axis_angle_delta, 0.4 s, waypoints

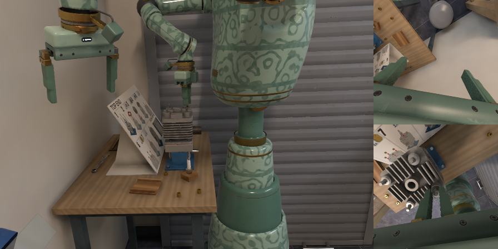R 237 -63 236, 0 0 -100, -58 -82 0, 15. L 545 389 387, 13 -23 -96, 87 50 0, 110. Base. Camera 461 979 485, -20 -93 -31, -97 22 -4

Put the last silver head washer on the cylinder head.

right position: 0.0 0.0 -1.0; rotation: 0.74 -0.64 0.20 0.1; gripper: 1.0
left position: 0.0 0.0 0.0
base: 0.0 0.0 0.0
